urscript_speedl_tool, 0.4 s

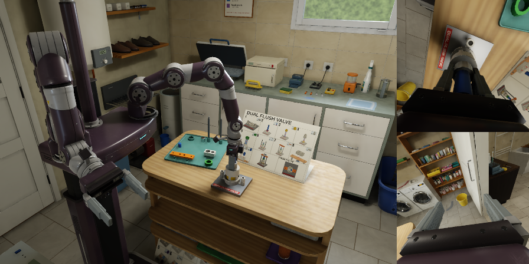R -180 470 536, 73 31 -61, -66 10 -74, 94. L 160 792 1198, 0 100 0, 36 0 93, 43. Base. Camera 1746, -1 45 89, 100 1 0

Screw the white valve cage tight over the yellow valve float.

speedl(in_tool([0.000, 0.000, 0.000, 0.00, 0.00, 0.00]), a=5) # right
rq_move(0) # right
speedl(in_tool([0.002, 0.000, 0.001, -0.01, 0.02, 2.03]), a=5) # left
rq_move(167) # left
set_base([0.000, 0.000, 0.000])
